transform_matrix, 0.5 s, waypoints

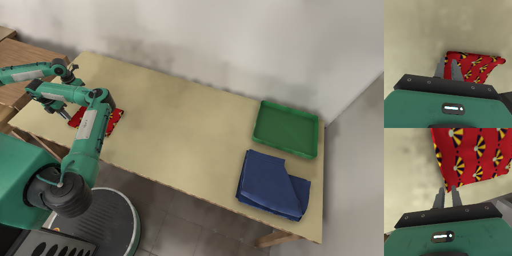R 440 216 54, 0 -26 -96, 3 -96 26, 18. L 601 221 53, 1 -26 -97, 2 -96 26, 18. Base. Camera 27 -628 1006, 52 16 -84, 34 -94 4
right matrix: 1.000 0.027 0.001 0.440 0.026 -0.964 -0.263 0.216 -0.007 0.263 -0.965 0.054; gripper: 0.018
left matrix: 1.000 0.023 0.012 0.601 0.026 -0.965 -0.261 0.221 0.006 0.262 -0.965 0.053; gripper: 0.018
base: 0.000 0.000 0.000

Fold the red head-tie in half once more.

right matrix: 1.000 0.023 0.001 0.437 0.023 -0.973 -0.228 0.197 -0.004 0.228 -0.974 0.062; gripper: 0.014
left matrix: 1.000 0.016 0.003 0.599 0.017 -0.973 -0.230 0.224 -0.001 0.230 -0.973 0.061; gripper: 0.030
